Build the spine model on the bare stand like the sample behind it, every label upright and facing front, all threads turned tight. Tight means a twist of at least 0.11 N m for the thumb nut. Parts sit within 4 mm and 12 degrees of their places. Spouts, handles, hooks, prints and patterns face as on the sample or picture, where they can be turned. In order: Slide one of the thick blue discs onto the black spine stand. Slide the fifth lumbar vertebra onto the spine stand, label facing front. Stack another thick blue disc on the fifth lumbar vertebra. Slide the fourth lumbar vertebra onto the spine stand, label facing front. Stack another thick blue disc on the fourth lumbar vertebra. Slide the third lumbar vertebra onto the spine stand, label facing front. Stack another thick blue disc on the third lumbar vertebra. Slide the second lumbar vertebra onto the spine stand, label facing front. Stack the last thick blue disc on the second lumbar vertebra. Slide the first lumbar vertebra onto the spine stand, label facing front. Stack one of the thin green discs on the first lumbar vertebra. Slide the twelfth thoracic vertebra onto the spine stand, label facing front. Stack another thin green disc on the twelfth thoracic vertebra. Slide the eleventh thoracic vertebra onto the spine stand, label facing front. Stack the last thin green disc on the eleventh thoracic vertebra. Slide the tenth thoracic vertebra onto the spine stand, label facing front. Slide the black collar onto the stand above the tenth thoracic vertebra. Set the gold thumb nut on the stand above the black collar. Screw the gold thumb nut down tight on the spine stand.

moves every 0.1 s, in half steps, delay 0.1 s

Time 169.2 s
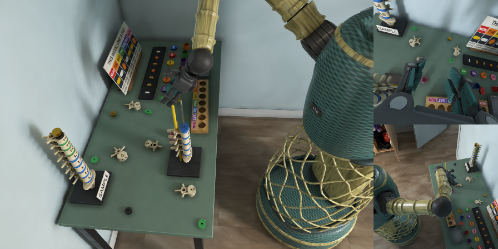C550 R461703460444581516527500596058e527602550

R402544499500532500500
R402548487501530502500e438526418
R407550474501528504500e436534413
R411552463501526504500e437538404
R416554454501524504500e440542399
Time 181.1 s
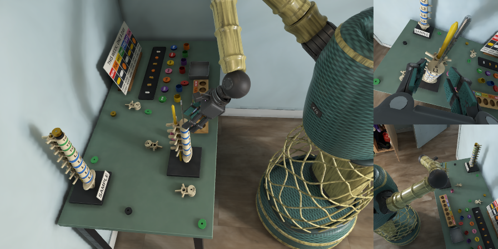C550 R492692418436576508512499599053e524585515

R535486562500518497500
R512494585500526497500e522498557
R493506590499532496500e512510558
R476520586499536498500e503516547
R465526580500538500500e496520532
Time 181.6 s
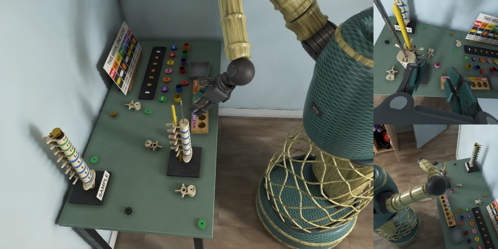C550 R494692439442578522536500593053e529585529

R459534575502538499500e490524525
R452538570502536499500e485526516
R446544567501536502500e481530511
R444546564501536502500e477534507
R441548561501536502500e473536505
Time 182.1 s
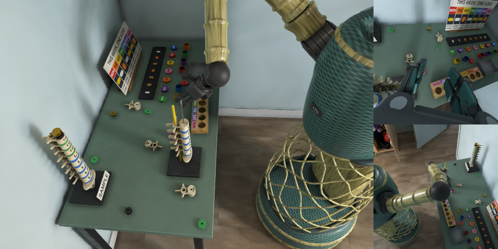C550 R479704460454578543568500573053e525593534

R436550560501536502500e472538501
R434556559501536502500e470540499
R435556556501536502500e469542495
R435556553501536502500e468544493
R435558553501534502500e467546492
